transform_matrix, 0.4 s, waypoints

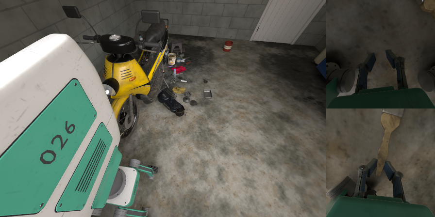R 344 -132 67, 20 15 -97, 68 -74 3, 18. L 295 28 66, 26 -3 -97, 25 -97 9, 28. Base. Camera -411 79 1423, 12 -61 -78, -99 -15 -3
right matrix: 0.709 0.675 0.202 0.344 0.660 -0.737 0.148 -0.132 0.249 0.029 -0.968 0.067; gripper: 0.018
left matrix: 0.934 0.246 0.260 0.295 0.261 -0.965 -0.025 0.028 0.245 0.091 -0.965 0.066; gripper: 0.028
base: 0.000 0.000 0.000

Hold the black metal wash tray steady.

right matrix: 0.709 0.675 0.203 0.344 0.659 -0.737 0.150 -0.132 0.251 0.028 -0.968 0.067; gripper: 0.000
left matrix: 0.934 0.246 0.260 0.295 0.261 -0.965 -0.024 0.028 0.245 0.091 -0.965 0.066
base: 0.110 -0.001 -0.101
